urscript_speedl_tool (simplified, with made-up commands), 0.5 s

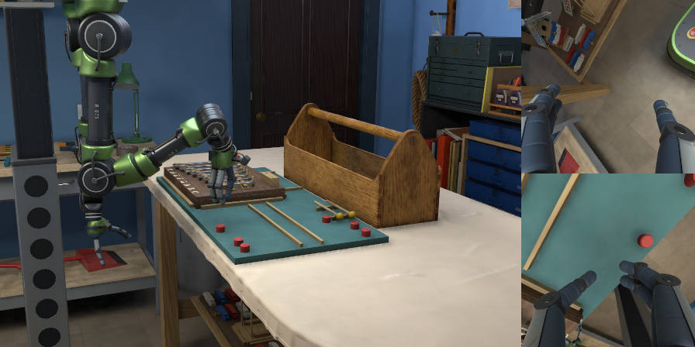R -107 484 1724, -2 100 -4, -42 -5 -91, 32, tips 0 -25 145, 12 24 147, -12 24 146. L -573 863 2321, 49 84 22, -52 49 -70, 126, tips 0 75 145, 12 -74 147, -12 -74 147. Base. Camera 1528, 0 23 97, 100 0 0

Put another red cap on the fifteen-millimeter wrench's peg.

right: speedl(in_tool([0.041, 0.092, 0.038, 0.00, 0.00, 0.04]), a=5)
right: rq_move(191)
right: set_thumb([0.000, 0.000, 0.000])
right: set_index([0.000, 0.000, 0.000])
right: set_middle([0.000, 0.000, 0.000])
left: speedl(in_tool([0.000, 0.000, 0.000, 0.00, 0.00, 0.00]), a=5)
left: rq_move(0)
left: set_thumb([0.000, 0.000, 0.000])
left: set_index([0.000, 0.000, 0.000])
left: set_middle([0.000, 0.000, 0.000])
set_base([0.000, 0.000, 0.000])
